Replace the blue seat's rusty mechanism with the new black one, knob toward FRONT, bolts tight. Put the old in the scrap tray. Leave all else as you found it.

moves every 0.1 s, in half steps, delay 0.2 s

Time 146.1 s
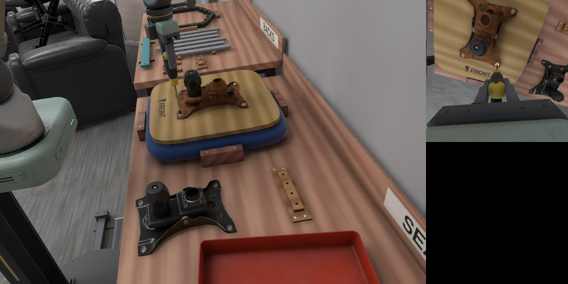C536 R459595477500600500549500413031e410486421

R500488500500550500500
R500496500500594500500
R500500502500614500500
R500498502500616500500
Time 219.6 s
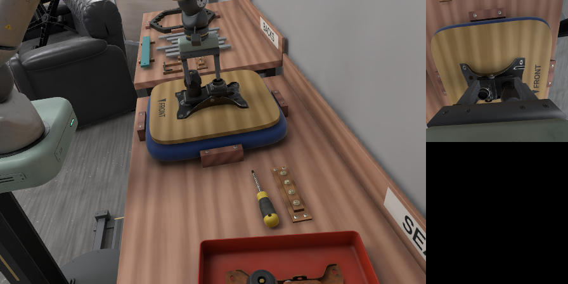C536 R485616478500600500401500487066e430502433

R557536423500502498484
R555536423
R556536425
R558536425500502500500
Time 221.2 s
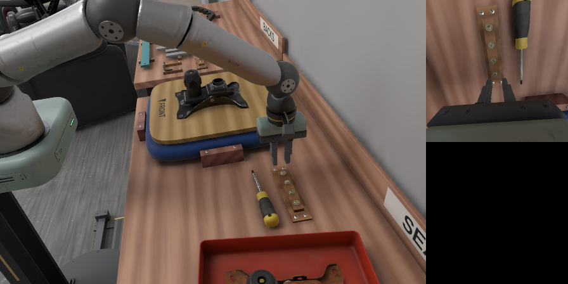C536 R529647420499600500401499490022e453542407

R500512502
hold
hold
hold
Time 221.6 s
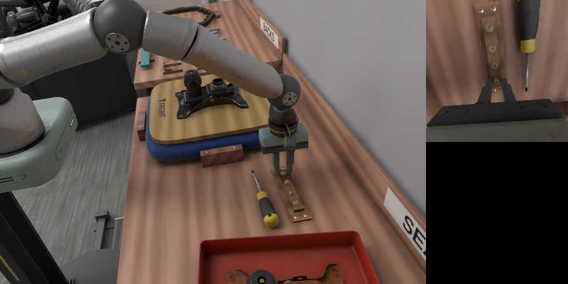C536 R529652419500600500400500491022e454544407

hold
R500500500500500500478
hold
hold
hold
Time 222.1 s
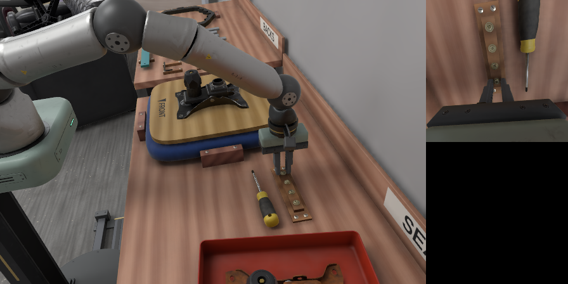C536 R529652419500600500400500491009e454544407

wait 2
R500490500
R500476500
R498454500500498500500
R497438505
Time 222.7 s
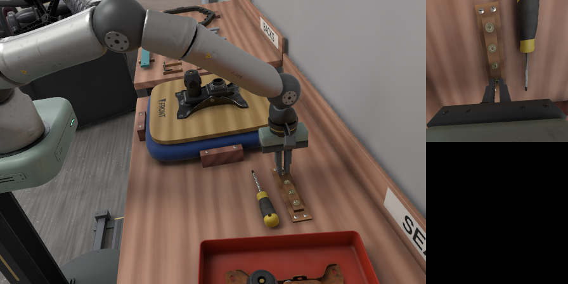C536 R529649419500600500400500491009e454543407

R480426517500496500500
R460426532
R440442549500496502500
R428468561500494502500
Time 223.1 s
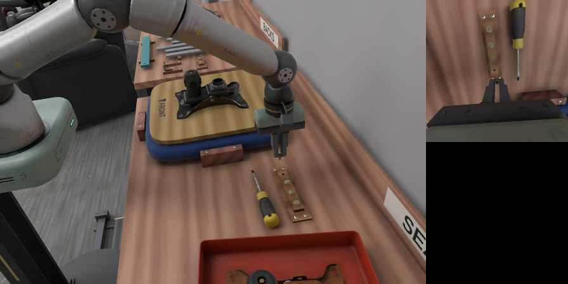C536 R525634423501600500401501488009e448529407

R423482566500494500500
R419486566500494500500
R419486566500494502500
R421486566500496502500
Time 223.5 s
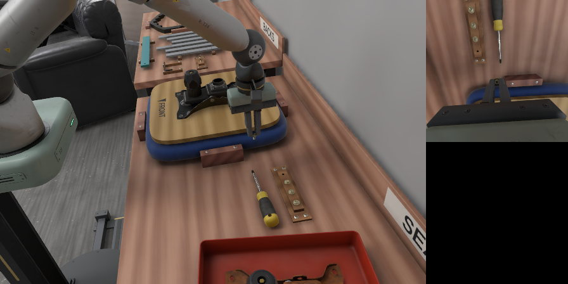C536 R506628439501600500401501483009e441514413

R421488566500496500500e470460527
R421488566500494500500
R421488566500494502500
R421486568500494502500
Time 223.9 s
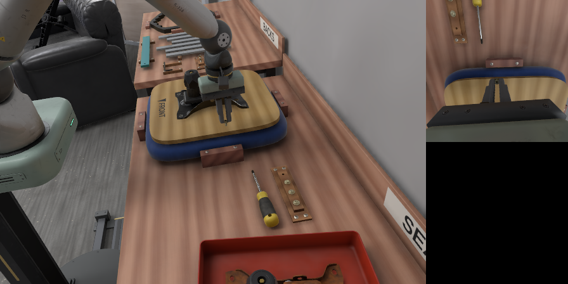C536 R488626453501600500402501479009e433505419

R421486568
R421488566500496500500
R422490564500494500500
R428494559500494502500
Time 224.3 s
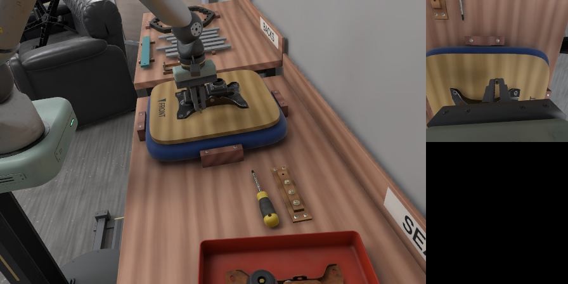C536 R471623468501600500403500476009e426498428

R442514547500496502500
R462534534
R482540517502498500500
R495536505
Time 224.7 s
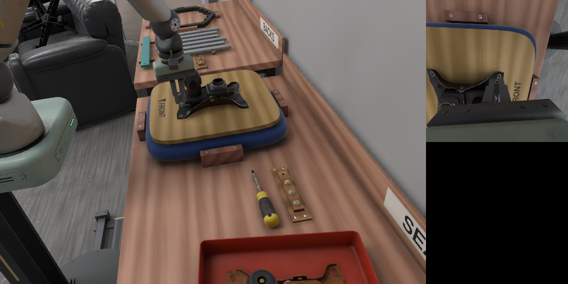C536 R460626477500600500404500474009e423496435

R498522500500500500500
hold
hold
hold
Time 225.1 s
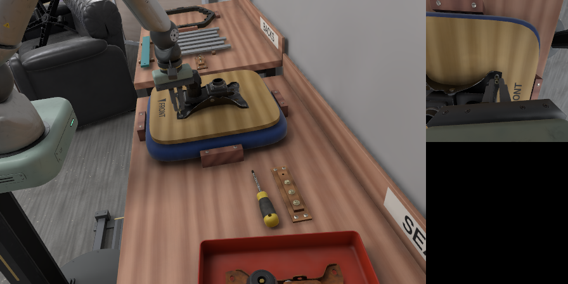C536 R459631478500600500404500473009e426499437

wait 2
R500502500
R502506500
R502508500
R500510500
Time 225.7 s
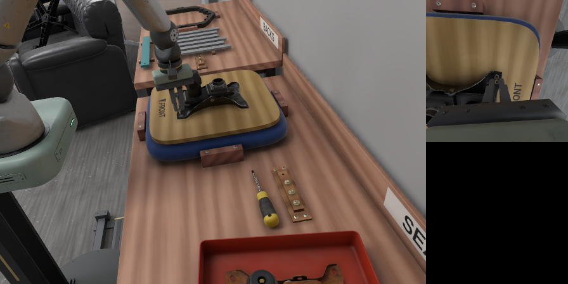C536 R460632478500600500404500473009e426499438

R500510500
R500508500
R500508500
R500508500
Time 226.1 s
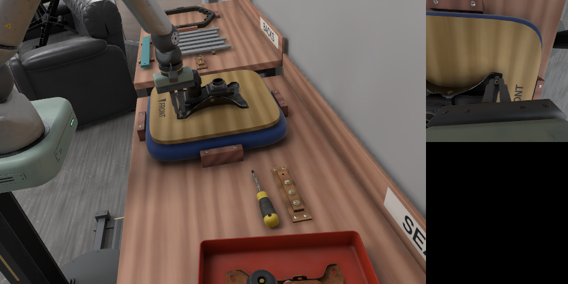C536 R460634478500600500404500473009e427500438

R500508500
R500508500
R500506500
hold
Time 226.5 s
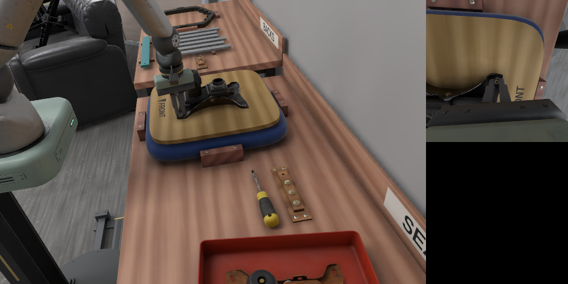C536 R460635478500600500404500473009e428501439

hold
R500502500500500500513
hold
hold
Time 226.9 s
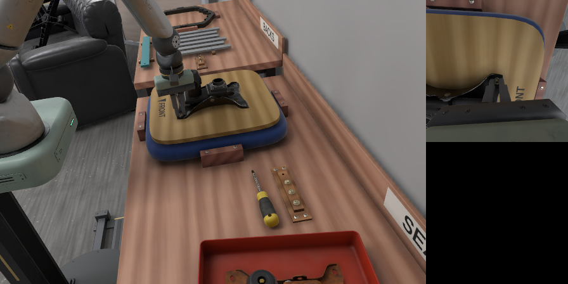C536 R460635478500600500404500473022e428501439

hold
R500484500
R502456498
R512436488500502500500
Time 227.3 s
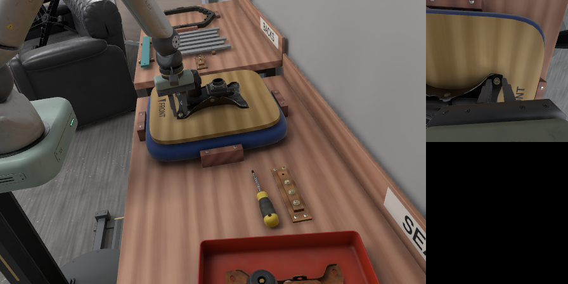C536 R460634478500600500404500473022e428500439

R530430471500506500500
R550452452500506500500
R566488438500506500500
R573516431500506502500
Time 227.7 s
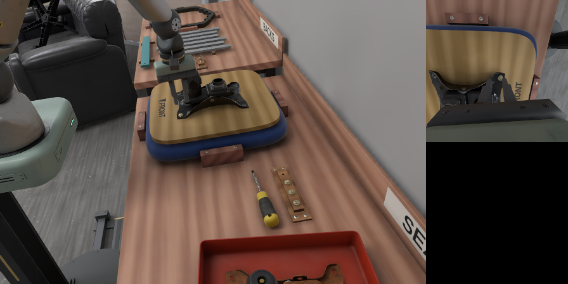C536 R466621472501600500403501476022e422495430

R574526428500506500500
R572526429500508500500
R573528431500508500500
R575528430500506498500
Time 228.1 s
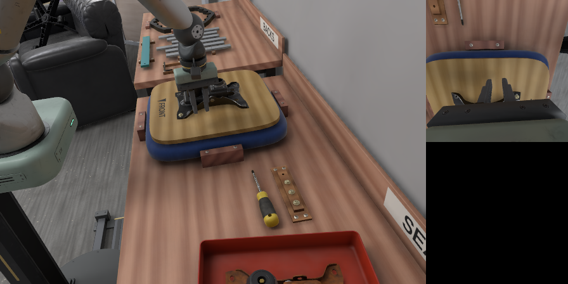C536 R484626454499600500402499482022e430501422

R573526431500506498500
R572526429500506500500
R574528428500506500500
R573528431500506500500
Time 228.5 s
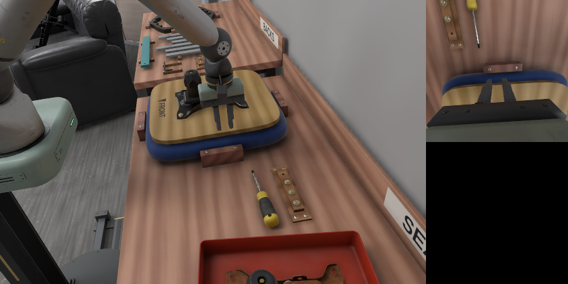C536 R498631440500600500401500486022e438511414

R573528431500508498500
R573528431500508498500
R573526431498506498500
R571526433498506500500
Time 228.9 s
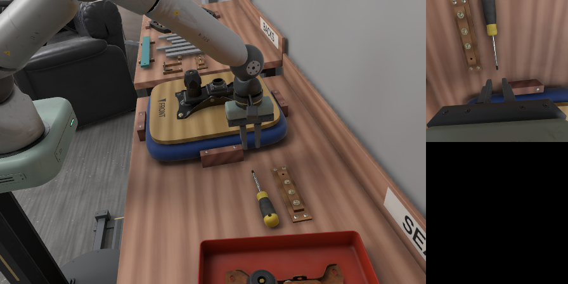C536 R516638423500600500400500492022e445524406

R565526436500506500500
R553532448
R534540469500502498500
R518542485
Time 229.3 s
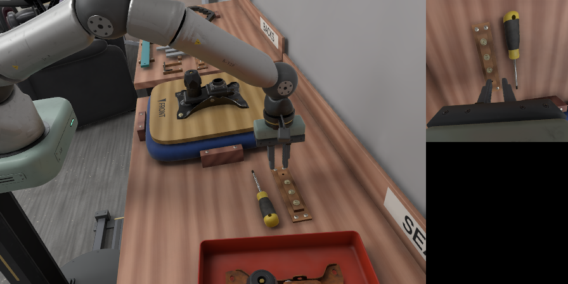C536 R528644411499600500400499495022e451539402

R507536495
R502522500
R500510502
hold
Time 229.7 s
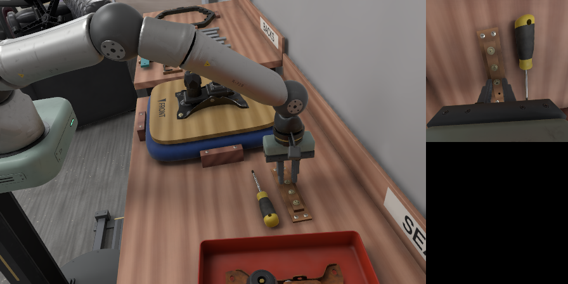C536 R531652409500600500400500495022e454546402

hold
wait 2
R500498500
R498498500
hold
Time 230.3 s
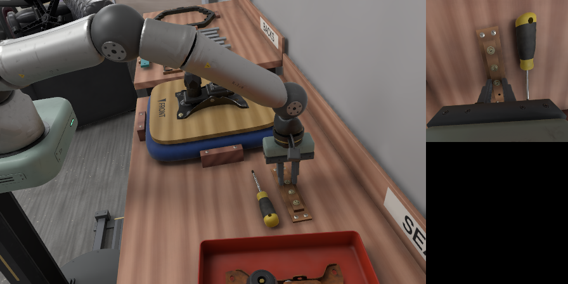C536 R531652409500600500400500495022e454546402

hold
R500500500500500500478
hold
hold
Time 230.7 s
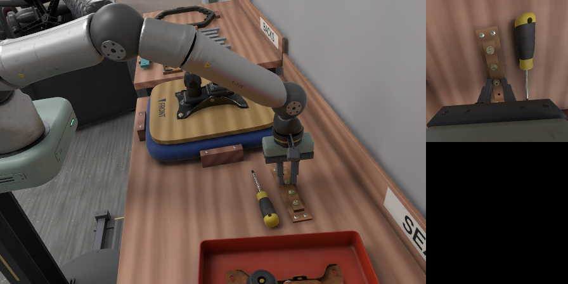C536 R530652409500600500400500495010e453546402

hold
hold
hold
R500488500
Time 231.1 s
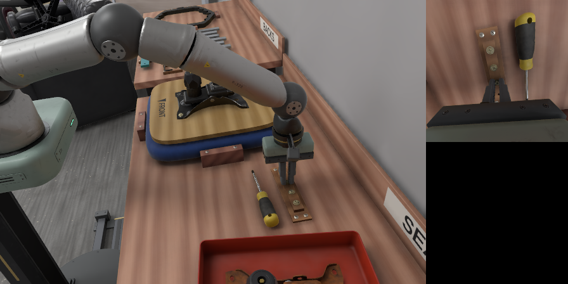C536 R530652409500600500400500495009e453546402

R500476502
R493460509
R483450521
R468448545500502500500
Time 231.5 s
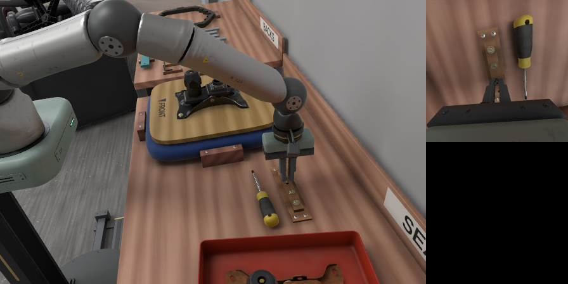C536 R530647410500600500400500495009e452542402

R451454568
R445458577
R442458575
R443460577
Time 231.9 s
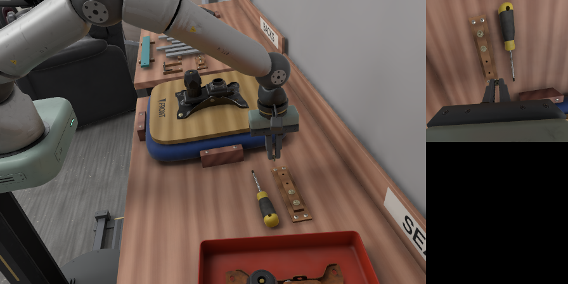C536 R519635425500600500400500496009e447527407

R443460579
R443460579500502502500
R445458577
R445458577
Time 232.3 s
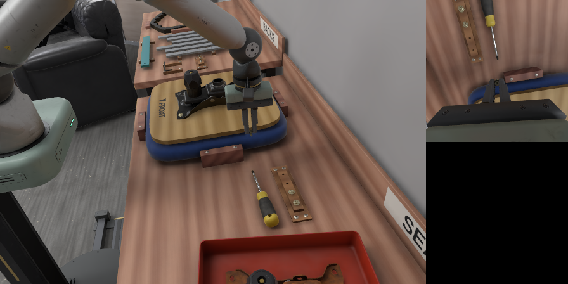C536 R508627440500600500400500497009e440514415

R443460577
R443460579500502500500
R445458579
R445458577e468468527
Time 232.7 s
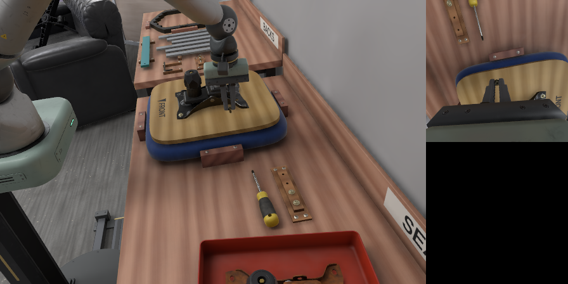C536 R495618458500600500400500498009e432504424

R444460575
R445460577
R443460579
R443460579
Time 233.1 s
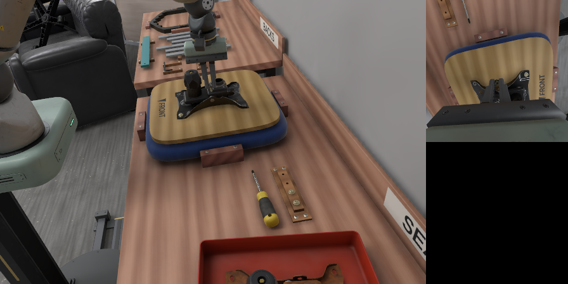C536 R483609475500600500400500498009e425497431

R443460577500502500500
R443464579
R441472579
R441490581
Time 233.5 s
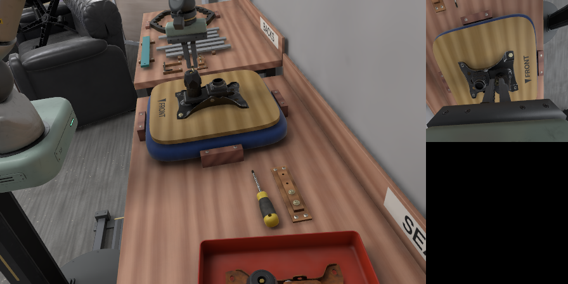C536 R470600492500600500400500499009e417492438

R443510579500502502500
R451542568
R463570552
R477588534502500500500
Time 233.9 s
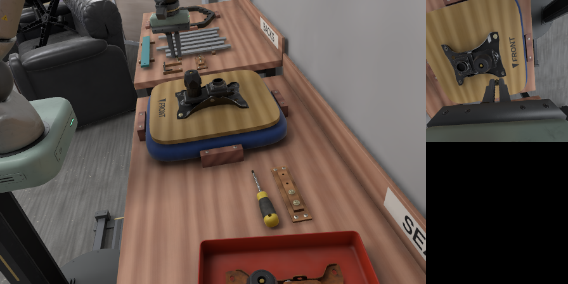C536 R457605511500600499400500500009e416493447

R486592518
R495584505
R498570502
R500554500
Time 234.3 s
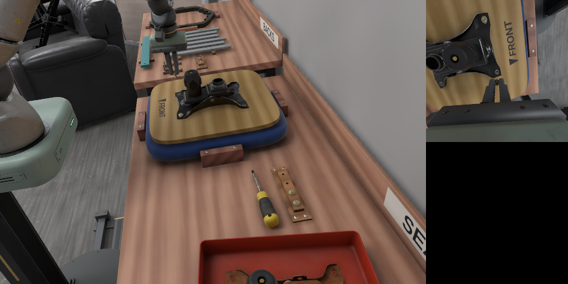C536 R455624514500600500400500500009e423502456

R500540500
R500520498
R500506500500502500500
hold
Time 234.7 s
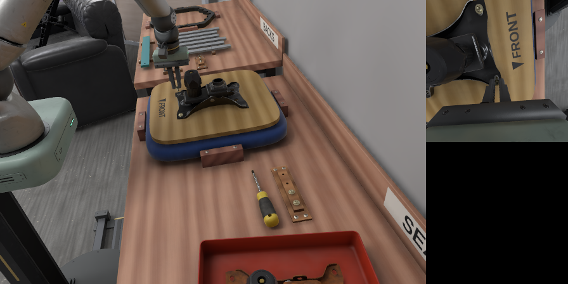C536 R454631514500600500400500500009e426506459

hold
hold
R502500500
R502504500
R500508500
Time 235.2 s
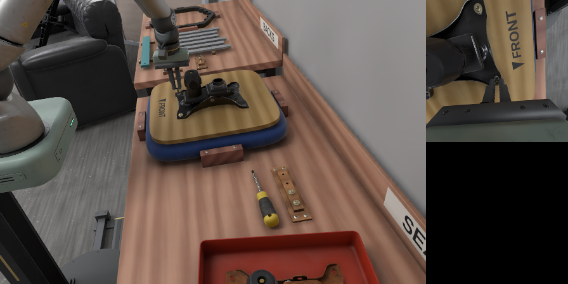C536 R455631514500600500400500501009e426506459

R500510500
R500510500
R500508500
R500508500
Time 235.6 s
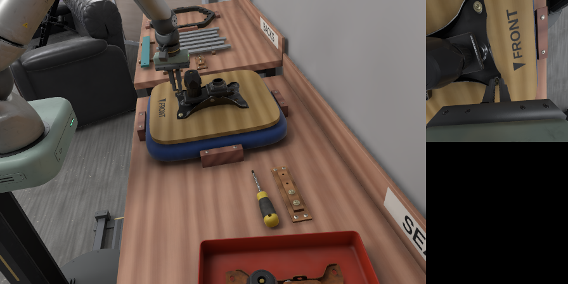C536 R455633514500600500400500501009e426507460

R500510500
R500510500
R500508500
R500504500
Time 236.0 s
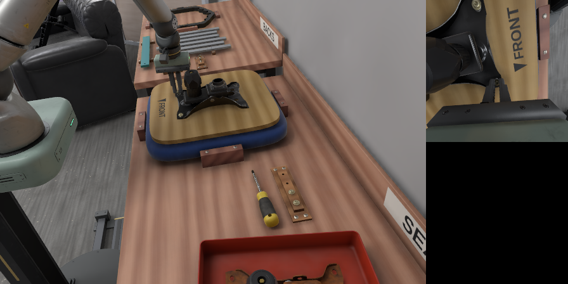C536 R455635514500600500400500501009e427509461

hold
hold
R500502500500500500513
hold
hold
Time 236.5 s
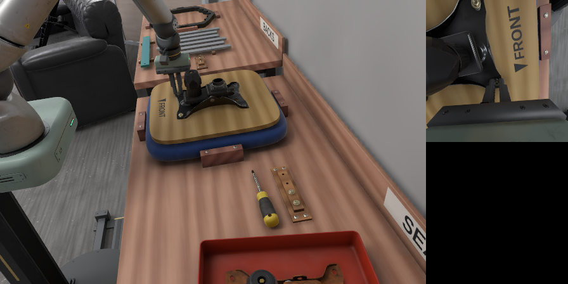C536 R455635514500600500400500501009e427509461

hold
R500484500
R500454500
R502426498
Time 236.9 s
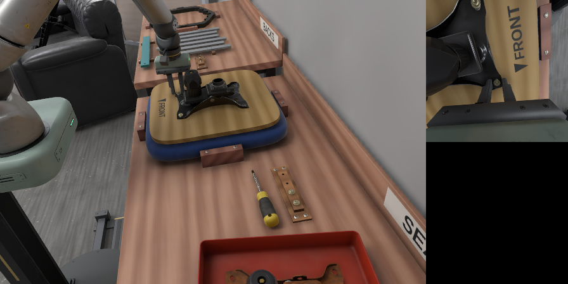C536 R455634514500600500400500501022e427508460

R501408496
R506400489
R515400478
R528414459
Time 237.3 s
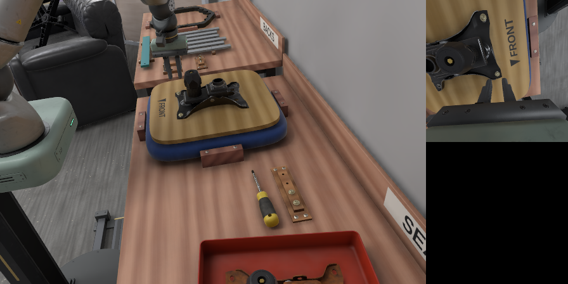C536 R456612512500600500400500501022e420498453

R542436439
R552464426
R557492419
R558514415
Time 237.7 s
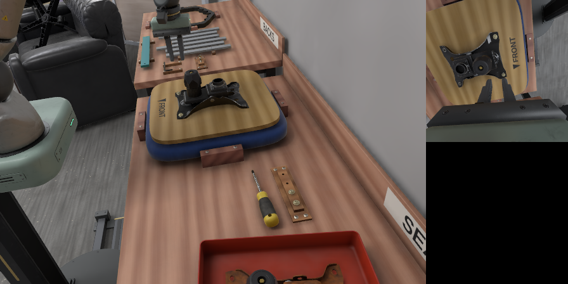C536 R464601500500600500400500501022e416492442

R558530415
R557536417
R557538419
R557538417
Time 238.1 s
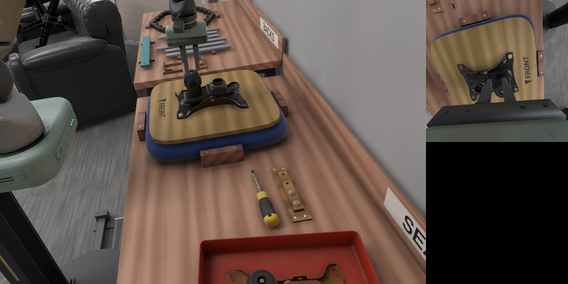C536 R476606482499600500400499501022e421494434

R557538417
R555538419
R555538419
R555538419
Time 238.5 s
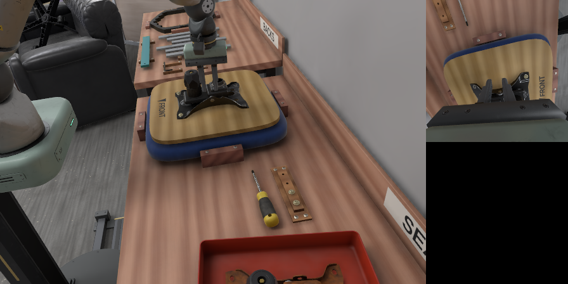C536 R489614464499600500400499501022e428500426

R557536419
R557538417
R555538417
R555538419e532546455
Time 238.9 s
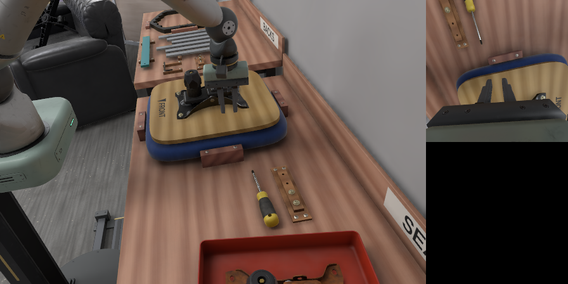C536 R501623445499600500400499501022e436508418

R555538419e530550455
R557538419e528554459
R557536419
R555538419
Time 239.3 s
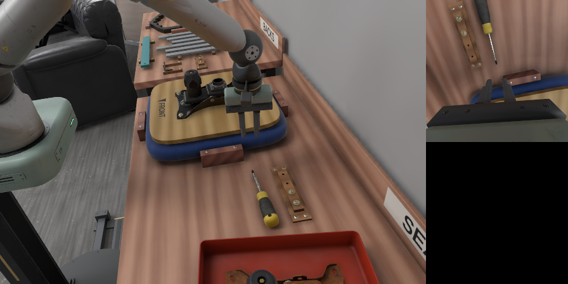C536 R513631427499600501400499501022e443519408

R555538417
R553536421
R550536426
R540540442
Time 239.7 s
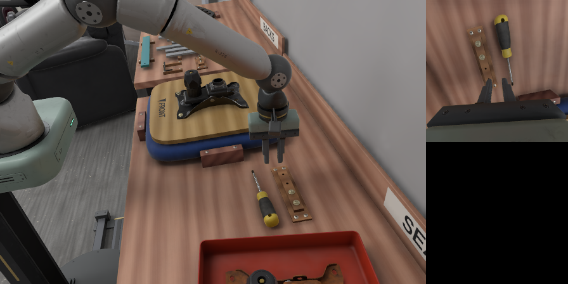C536 R527640407499600501400499501022e449534400

R527546462
R515544480
R505536493
R502522500
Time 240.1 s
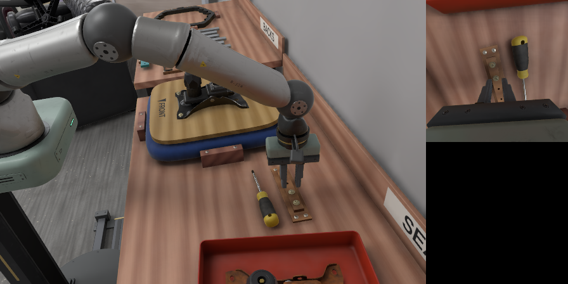C536 R532649400499600501400499501022e453547398

R500510500
R500502500
hold
hold
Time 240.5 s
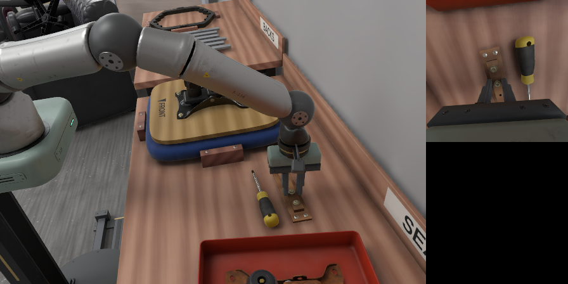C536 R532652400500600500400500501022e453549398

hold
R500500500500500500478
hold
hold
hold
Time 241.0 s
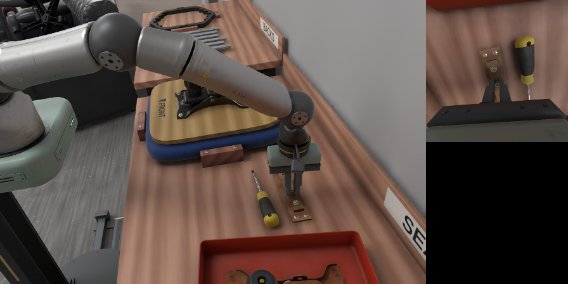C536 R532652400500600500400500501009e453549398

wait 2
R500488500
R500476500
R500456502500496500500
R499440506500492500500
R494428525500488500500
